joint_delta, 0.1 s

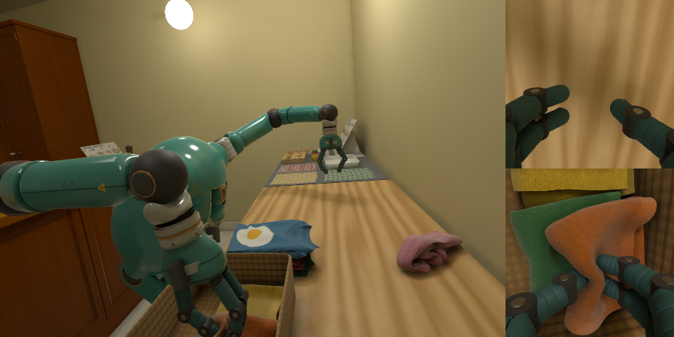R joints 126 137 -96 108 103 -79 -3, 357 -580 867, 20 1 -98, 98 0 20, 4, tips 0 -8 145, 12 13 146, -12 14 147. L joints 138 78 -98 92 -69 88 39, 557 278 900, -1 -1 -100, 100 -1 -1, 36, tips 0 27 145, 12 -26 147, -12 -26 147. Torso joints 320. Base. Camera 512 -887 1156, -24 95 -18, 97 22 -12

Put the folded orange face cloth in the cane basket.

R485503487506501499502496t500515493i500488496m500487495 L500500500500500500500499t500500500i500500500m500499500 B500500500
